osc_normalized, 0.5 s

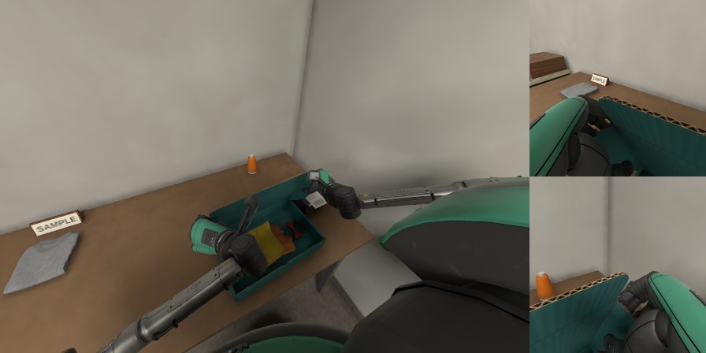R 431 -376 237, 60 21 -77, 58 -77 25, 25, tips 14 26 123, 19 72 125, 5 60 126, -13 57 121, -28 53 109. L 411 -26 235, 62 -13 -77, -49 -83 -25, 29, tips 13 -23 124, 29 -67 126, 6 -66 128, -14 -68 122, -27 -49 109. Base. Head -26 41. Camera 78 -37 688, 67 -33 -66, -43 -90 0

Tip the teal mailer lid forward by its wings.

[-0.007, 0.000, -0.005, 0.000, 0.000, 0.000, 0.53, 0.000, 0.000, 0.000, 0.000, 0.000, 0.000, 0.000, 0.000, 0.000, 0.004, 0.007, 0.007, 0.000, 0.000, 0.000, -0.003, -0.024, -0.004, 0.000, 0.000, 0.000, 0.44, 0.000, 0.000, 0.000, 0.000, 0.000, 0.000, 0.000, 0.000, 0.000, 0.000, 0.000, 0.000, 0.000, 0.000, 0.000, 0.000, 0.000, 0.000, 0.000, 0.000]
